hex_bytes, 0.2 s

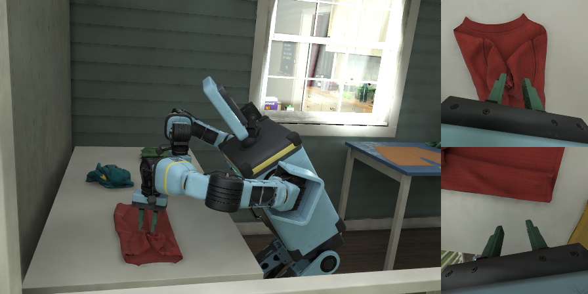R -131 575 1569, -2 100 -2, -58 0 81, 43. L -202 635 1277, -8 100 0, -100 -8 4, 32. Base. Camera 1514, 2 26 97, 100 -8 0

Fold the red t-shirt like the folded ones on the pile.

86E72C81E7F185987D9AD86F8377CF82F7CE9B7B1E800800800
